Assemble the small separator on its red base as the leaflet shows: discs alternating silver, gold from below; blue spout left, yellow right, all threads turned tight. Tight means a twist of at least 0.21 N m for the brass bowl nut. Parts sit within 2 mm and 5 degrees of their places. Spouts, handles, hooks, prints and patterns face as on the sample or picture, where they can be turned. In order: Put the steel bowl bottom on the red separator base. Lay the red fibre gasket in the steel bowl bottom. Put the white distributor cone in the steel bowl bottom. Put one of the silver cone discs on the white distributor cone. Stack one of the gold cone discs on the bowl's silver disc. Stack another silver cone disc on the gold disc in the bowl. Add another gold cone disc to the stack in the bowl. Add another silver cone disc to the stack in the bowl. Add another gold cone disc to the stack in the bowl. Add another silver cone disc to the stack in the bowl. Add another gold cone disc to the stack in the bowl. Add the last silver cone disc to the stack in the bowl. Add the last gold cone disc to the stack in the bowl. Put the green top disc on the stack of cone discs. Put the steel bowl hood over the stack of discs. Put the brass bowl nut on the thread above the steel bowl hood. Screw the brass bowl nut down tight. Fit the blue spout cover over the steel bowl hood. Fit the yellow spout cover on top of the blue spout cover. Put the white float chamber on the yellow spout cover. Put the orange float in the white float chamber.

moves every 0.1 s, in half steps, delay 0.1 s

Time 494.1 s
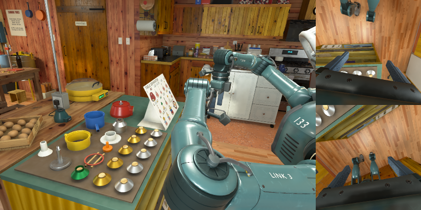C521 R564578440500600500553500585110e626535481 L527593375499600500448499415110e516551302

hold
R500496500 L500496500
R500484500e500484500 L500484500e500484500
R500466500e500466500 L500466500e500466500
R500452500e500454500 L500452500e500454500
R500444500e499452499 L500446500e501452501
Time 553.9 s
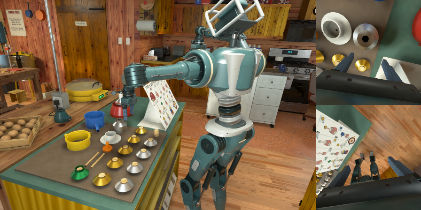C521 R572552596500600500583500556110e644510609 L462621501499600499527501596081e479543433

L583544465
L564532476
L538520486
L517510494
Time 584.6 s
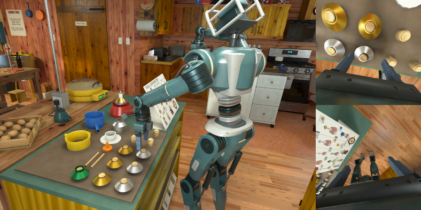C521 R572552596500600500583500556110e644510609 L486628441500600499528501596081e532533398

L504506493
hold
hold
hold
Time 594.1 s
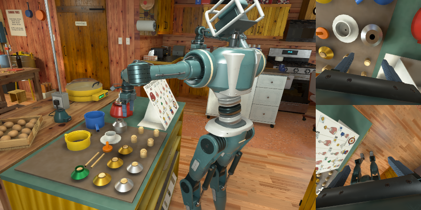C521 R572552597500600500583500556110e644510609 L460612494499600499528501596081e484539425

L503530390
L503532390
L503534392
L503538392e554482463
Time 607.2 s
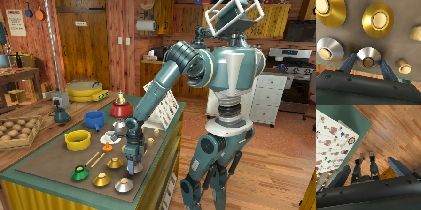C521 R571552596500600500583500556110e644509609 L480637413500600499528501596069e520520403

L484442557e503468511
L478450581e486476514
L476462595e471488516
L473470604e462498517
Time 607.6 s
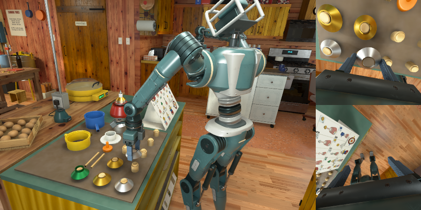C521 R572552597500600500583500556110e644510609 L477626423500600499528501596069e521513406

L473472607e455508518
L472474605e452514518
L473472604e450520518
L472472605e447524521
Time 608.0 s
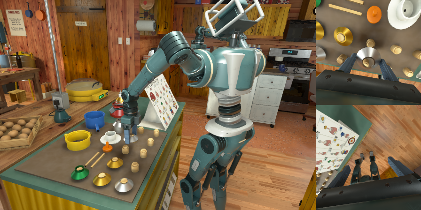C521 R572552597500600500583500556110e644510609 L471620445500600499528501596069e512514409

L472472605e443532525
L474474605e440540528
L473472604e439544533
L471472603e437546540
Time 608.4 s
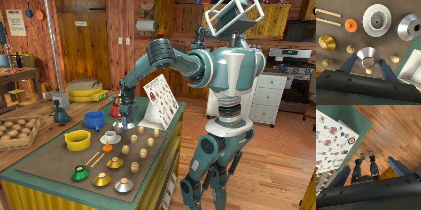C521 R572552597500600500583500556110e644510609 L464614467500600499528501596069e500520414

L472472605e435556548
L473474604
L472472605
L473474604
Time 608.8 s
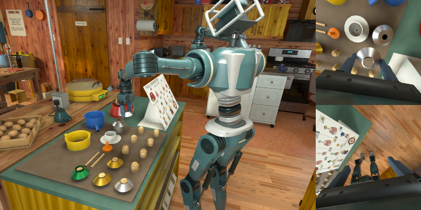C521 R572552597500600500583500556110e644510609 L458608488500600499528501596069e487531423

L473474604
L472472605500500500500
L473472604
L473472604
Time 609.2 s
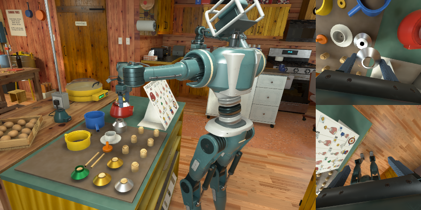C521 R572552597500600500583500556110e644510609 L452603510500600499528501596069e475544439

L473474604
L473474604e480522608
L473476607e486508614
L473480607e494504616
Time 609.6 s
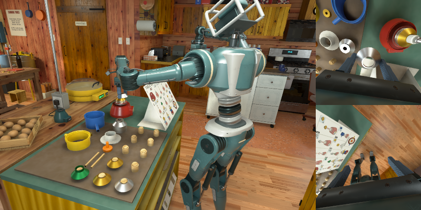C521 R572552596500600500583500556110e644510609 L446597532500600499528501596069e469553462

L473488607
L472500605
L473512598
L479518577
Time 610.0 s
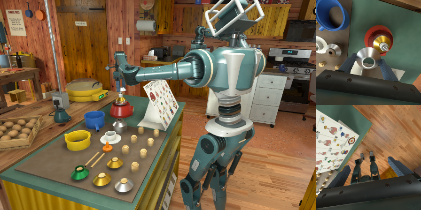C521 R572552597500600500583500556110e644510609 L440594554500600499528501596069e469553487

L484520551
L491514524
L496508507
hold
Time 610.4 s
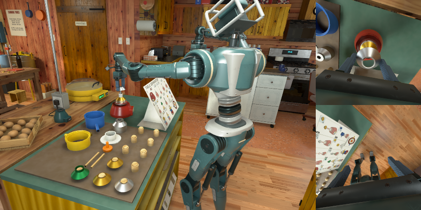C521 R572552597500600500583500556110e644510609 L437597566500600499528501596069e473552501

hold
hold
hold
hold
L500516500
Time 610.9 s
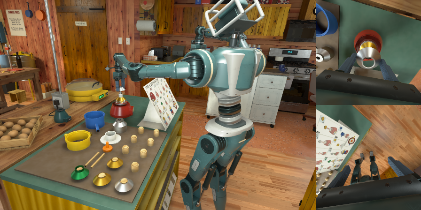C521 R572552597500600500583500556110e644510609 L437598566500600499528501596069e473552501

L501534499
L501552499
L500554500501500501500
L500544500
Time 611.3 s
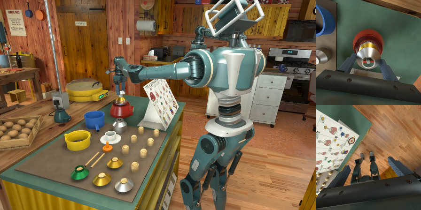C521 R572552597500600500583500556110e644510609 L437606566500600499528501596069e473555500

L500526500
L500516500
L500514500
L500516500
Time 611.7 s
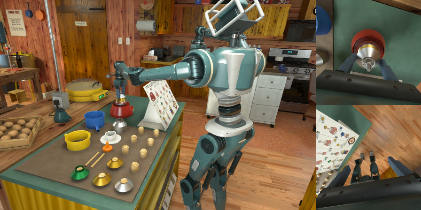C521 R572552597500600500583500556110e644510609 L437611566499600500528501596069e473558500

L500516500
L500514500
L500512500
L500508500
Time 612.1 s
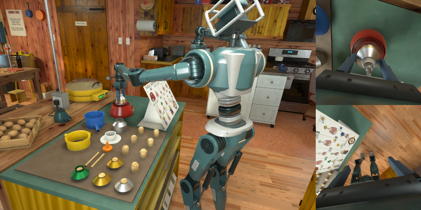C521 R572552597500600500583500556110e644510609 L437614565499600499528501596069e474559500

hold
hold
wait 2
L500502500
hold
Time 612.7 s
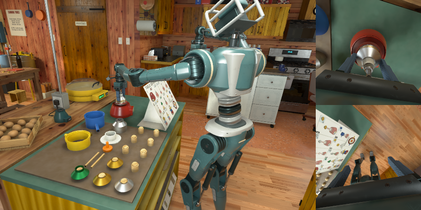C521 R572552596500600500583500556110e644510609 L437615565499600500528501596069e474559500

hold
L500502500500500500512
hold
hold
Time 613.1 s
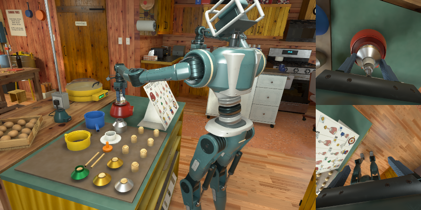C521 R572552597500600500583500556110e644510609 L437615565499600500528501596074e474559500

hold
L500488500
L500470500
L504444490
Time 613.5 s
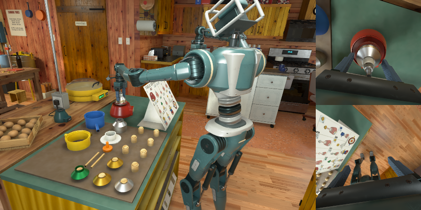C521 R572552597500600500583500556110e644510609 L437614565499600500528501596081e474559500

L509420470
L516422443
L522444416
L529476397
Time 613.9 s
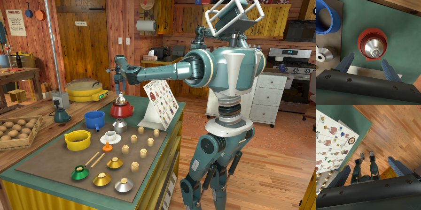C521 R572552597500600500583500556110e644510609 L439599558498600500528500596081e470555492

L531496389
L533512390
L533522390
L531526392
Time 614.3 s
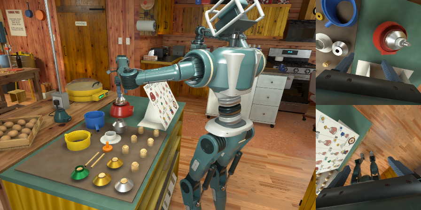C521 R572552596500600500583500556110e644510609 L446599536498600500528500596081e468554467

L527528390
L524526390
L523526389
L518526391
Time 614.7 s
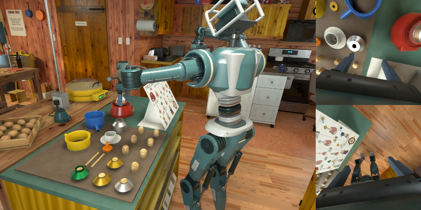C521 R571552596500600500583500556110e644510609 L452604513499600500528500596081e474547444

L516526388499500499500
L513526388
L510526391e555438439
L506526390
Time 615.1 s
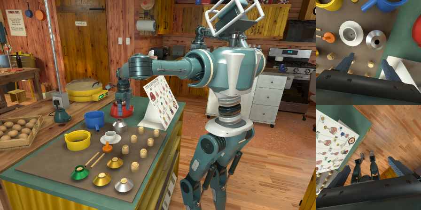C521 R572552596500600500583500556110e644510609 L455609490499600500528501596081e484533426

L501526388
L500526387
L497524390
L496524388e543474475
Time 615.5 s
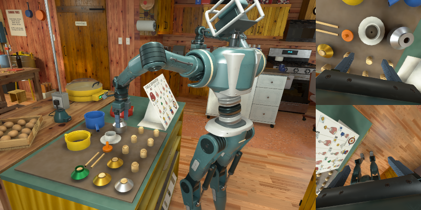C521 R572552596500600500583500556110e644510609 L456615467500600500528500596081e496522417

L496526388e539484476
L496528391
L497532390
L499536391
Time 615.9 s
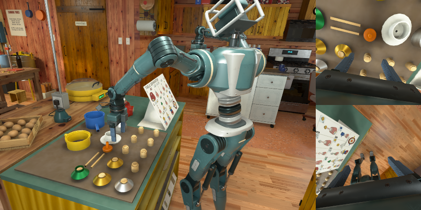C521 R572552596500600500583500556110e644510609 L456620443500600500528500596081e504517412

L500540395
L502540408
L503534433e507518490
L503522462e504516493
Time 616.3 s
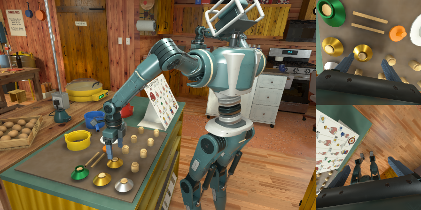C521 R572552596500600500583500556110e644510609 L457629423500600500528500596081e507519410

L501510484
hold
hold
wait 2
L500510500
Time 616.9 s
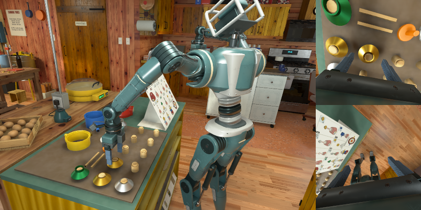C521 R572552597500600500583500556110e644510609 L457631420500600499528501596081e508521409

L500522500
L500530500
L500532500
L499528501
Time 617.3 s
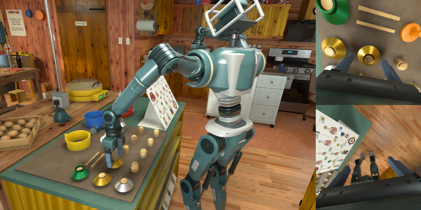C521 R571552596500600500583500556110e644510609 L457635420500600499528501596081e506523410

L499520501
L500510500
hold
hold
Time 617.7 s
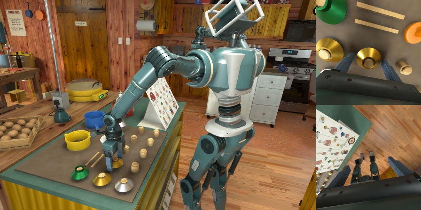C521 R572552597500600500583500556110e644510609 L457639420500600499528501596081e503525411

L501500501499500499460
L500500500499500499460
L500500500500500500460
L500500500500500500460
L500498500500500500490
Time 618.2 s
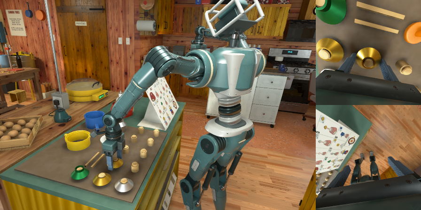C521 R571552597500600500583500556110e644510609 L457639420500600499528501596069e503525411

L499480501500500500490
L500460506500500500490
L498446528e524472492
L494440555
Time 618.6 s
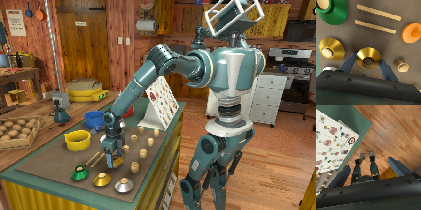C521 R571552596500600500583500556110e644510609 L457635420500600499528501596069e505523410

L489448584
L488460599
L489468608
L487470609e471512516
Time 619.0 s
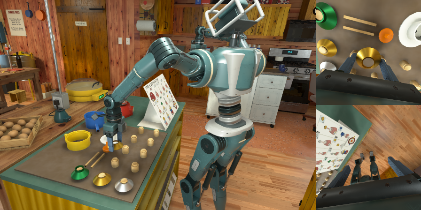C521 R572552597500600500583500556110e644510609 L455624436500600499528501596069e504518412

L487470609e468522516
L487472606
L487472606
L487470606
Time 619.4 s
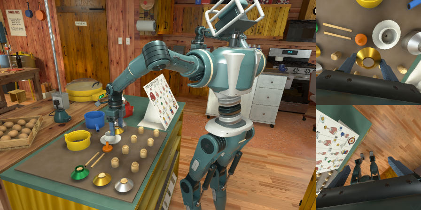C521 R572552596500600500583500556110e644510609 L452618458500600499528501596069e497521416

L486470608
L486470608
L487472606
L489470608
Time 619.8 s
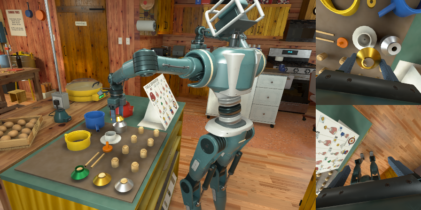C521 R572552597500600500583500556110e644510609 L448612480500600499528501596069e487529423

L487470606
L487470606
L487470606
L489470608
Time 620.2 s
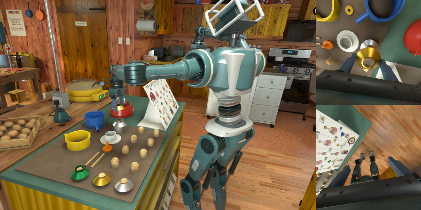C521 R572552596500600500583500556110e644510609 L445605503500600499528501596069e477542436

L487472606e467542601
L487472606
L486472608
L489474608
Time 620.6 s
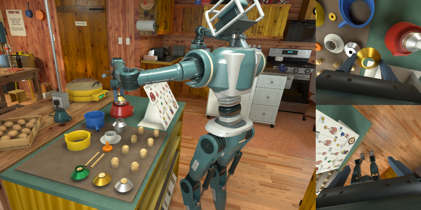C521 R571552597500600500583500556110e644510609 L442599525500600499528501596069e470552456

L487478609
L487486609
L487498609
L488508602
